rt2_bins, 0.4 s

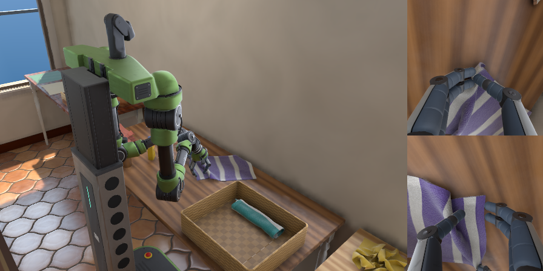R 433 -22 838, 1 0 -100, -93 37 -1, 35, tips 0 -27 145, 12 25 146, -12 25 146. L 510 164 834, 17 1 -99, 98 7 17, 0, tips 0 6 142, 12 -8 144, -12 -7 144. Base. Camera -565 -1195 1920, 58 66 -48, 76 -65 1

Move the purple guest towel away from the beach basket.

0 135 127 119 129 128 128 184 128 128 128 128 128 128 128 128 128 128 128 128 128 128 128 255 128 128 128 128 129 128 128 129 128 128 128 128
